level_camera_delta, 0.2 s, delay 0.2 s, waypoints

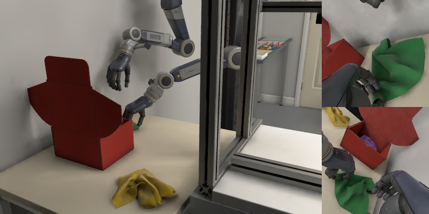R -178 392 1367, 0 100 0, -50 0 -86, 40, tips 15 20 124, 21 75 125, 4 74 125, -13 75 122, -28 77 110. L -129 533 1246, -12 99 -3, 96 12 27, 23, tips 16 -30 123, 21 -67 125, 4 -69 125, -13 -66 122, -28 -67 110. Base. Camera 549, -1 34 94, 100 3 0

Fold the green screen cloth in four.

R500499500500500500499t500500500i500500500m500501500r500501500l500501500 L504503501501500494494t500496499i500503500m500501500r500502500l500501500 B500500500
